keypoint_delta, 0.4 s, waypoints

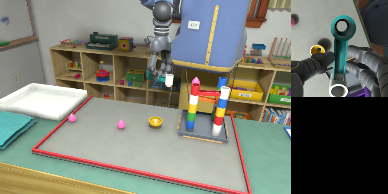R 70 328 880, 0 100 -1, 67 0 74, 18, tips 0 -19 176, 15 21 177, -15 21 178. Base. Camera 548, 1 44 90, 100 -3 0

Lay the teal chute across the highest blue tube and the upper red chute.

R550460478520500509480500499t500524489i500482493m500482493 B500501500
